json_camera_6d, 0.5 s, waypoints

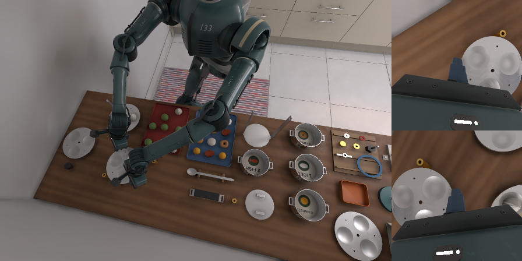R -372 83 828, -38 57 73, -52 -78 34, 0. L -273 222 763, -36 59 72, -54 -76 36, 0. Base. Camera 833, -6 -37 -93
{"right": {"position": [-0.372, 0.083, 0.828], "rotation": [-0.764, 0.253, -0.593, -0.523, -0.781, 0.341], "gripper": 0.000}, "left": {"position": [-0.273, 0.222, 0.763], "rotation": [-0.762, 0.255, -0.596, -0.537, -0.763, 0.359], "gripper": 0.000}, "base": [0.000, 0.000, 0.000]}

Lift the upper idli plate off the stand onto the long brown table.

{"right": {"position": [-0.360, 0.098, 0.854], "rotation": [-0.765, 0.252, -0.592, -0.529, -0.771, 0.355], "gripper": 0.000}, "left": {"position": [-0.272, 0.226, 0.795], "rotation": [-0.762, 0.254, -0.596, -0.527, -0.777, 0.344], "gripper": 0.000}, "base": [0.000, 0.000, 0.000]}
